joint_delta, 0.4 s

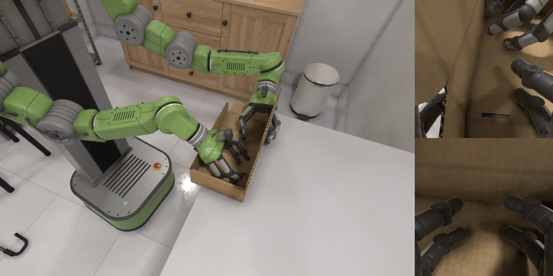R joints -26 -13 55 66 10 -69 121, 630 30 809, 75 21 -63, 26 -96 0, 39, tips 18 -28 146, 18 28 146, -18 29 145, -18 -28 145. L joints 20 17 37 40 104 -116 33, 627 154 816, 27 -87 -42, -96 -24 -13, 53, tips 18 35 147, 18 -34 146, -18 -35 146, -18 42 148. Torso joints 581. Base. Camera 716 -317 1383, -30 53 -79, 86 52 2

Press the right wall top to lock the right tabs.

R502507484486497515495501t500499500i500500500m500499502r500500502 L516518501485501484513501t500500500i500500500m500500500r500496499 T499 B500500500
